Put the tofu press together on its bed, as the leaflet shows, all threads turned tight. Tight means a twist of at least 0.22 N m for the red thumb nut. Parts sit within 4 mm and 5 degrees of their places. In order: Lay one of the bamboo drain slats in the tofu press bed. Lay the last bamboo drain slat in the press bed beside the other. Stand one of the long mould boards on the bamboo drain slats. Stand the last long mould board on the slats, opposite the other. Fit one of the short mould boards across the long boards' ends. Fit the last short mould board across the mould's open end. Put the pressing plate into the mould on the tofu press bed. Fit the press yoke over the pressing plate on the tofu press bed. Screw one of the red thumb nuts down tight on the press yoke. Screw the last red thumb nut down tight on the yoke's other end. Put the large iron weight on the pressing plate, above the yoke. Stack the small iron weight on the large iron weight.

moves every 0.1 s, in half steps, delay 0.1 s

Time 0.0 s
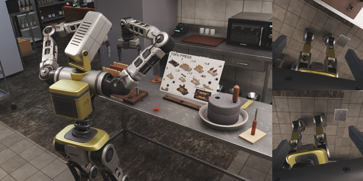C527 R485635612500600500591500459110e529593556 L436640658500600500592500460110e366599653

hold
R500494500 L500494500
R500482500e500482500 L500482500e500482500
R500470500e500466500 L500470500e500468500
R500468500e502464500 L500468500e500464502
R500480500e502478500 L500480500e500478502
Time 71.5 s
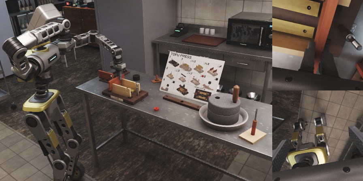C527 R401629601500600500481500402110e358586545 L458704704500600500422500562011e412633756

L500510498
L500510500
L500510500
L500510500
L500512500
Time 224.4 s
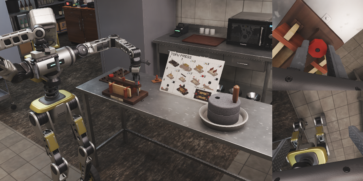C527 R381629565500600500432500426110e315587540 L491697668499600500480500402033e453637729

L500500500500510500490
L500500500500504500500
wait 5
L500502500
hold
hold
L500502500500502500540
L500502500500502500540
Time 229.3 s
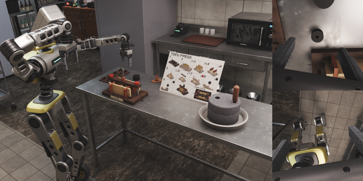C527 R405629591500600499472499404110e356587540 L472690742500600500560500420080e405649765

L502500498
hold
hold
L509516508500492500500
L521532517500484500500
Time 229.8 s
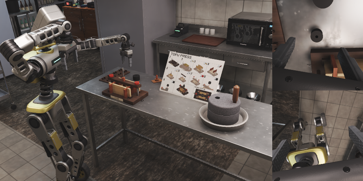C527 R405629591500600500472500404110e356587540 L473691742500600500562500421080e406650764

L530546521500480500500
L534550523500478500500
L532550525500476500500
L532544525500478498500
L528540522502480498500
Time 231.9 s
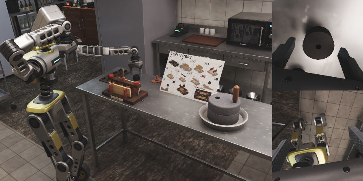C527 R405629591500600500472500404110e356587540 L488721755500600500583500445080e417663752

L500522502
L500520500
L500512500
L500504500
hold
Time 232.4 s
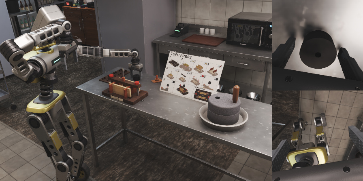C527 R405629591500600500472500404110e356587540 L488726755500600500583500445080e417665751

hold
L500500500500500500466
hold
hold
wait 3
L500488500500500500490
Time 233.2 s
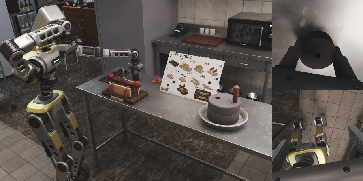C527 R405629591500600500472500404110e356587540 L488726755500600500583500445054e417665751

L500468500
L500440500
L500420500
L500404500
L500394500
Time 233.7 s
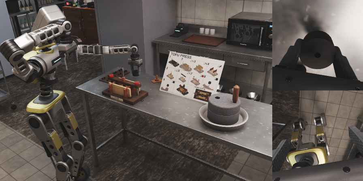C527 R405629591500600499472499404110e356587540 L488711755500600500583500445054e416659754

L500388500
L498388498e515474497
L496390489e515472495
L495392476e515462497
L488400459e510456502
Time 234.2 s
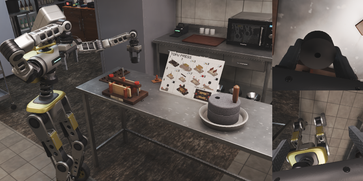C527 R405629591500600499472499404110e356587540 L488682753500600500583500445054e420650755

L480414437e503458505
L476432419e496460507
L472452406e499468504
L470470400e502476500
L471482394e509472496
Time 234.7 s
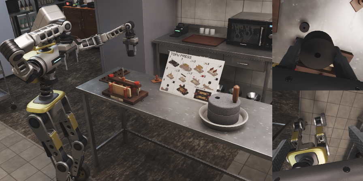C527 R405629591500600499472499404110e356587540 L481666731500600501583500445054e420641756

L471490394e512474492
Re500500500 L471494396e515478487
L470498400e518480481
L472498406e523484476
L477498416e526486473
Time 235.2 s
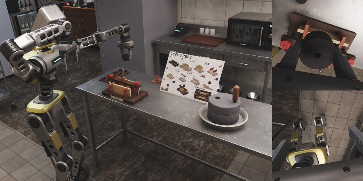C527 R405629591500600499472499404110e356587540 L473665705500600501583501445054e424635752

L481498425e524488474
L482498437e519484477
L483500445
L486504458
L492510472
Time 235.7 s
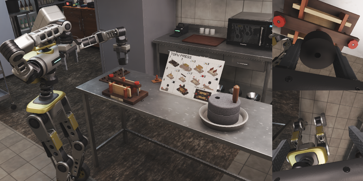C527 R405629591500600500472500404110e356588540 L468666689500600500583500445054e429632746

L497512487
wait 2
L498496500
hold
L500498500
L500504498
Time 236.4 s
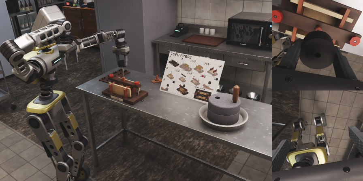C527 R405629591500600499472499404110e356588540 L467668687500600500583500445054e430633745

L500508498
L500508498
L500506500
L500506500
L500506500
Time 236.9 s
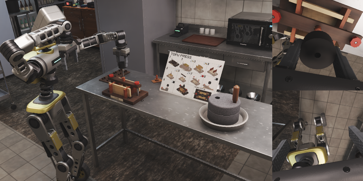C527 R405629591500600500472500404110e356588540 L468671687500600500583500445054e430634745

L500508500
L498508500
L498508500
L500506500
L500506500
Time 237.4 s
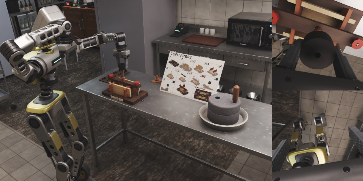C527 R405629591500600500472500404110e356588540 L468674687500600500583500445054e430636746

L500506500
L498508500
L498508500
L500508500
L500506500
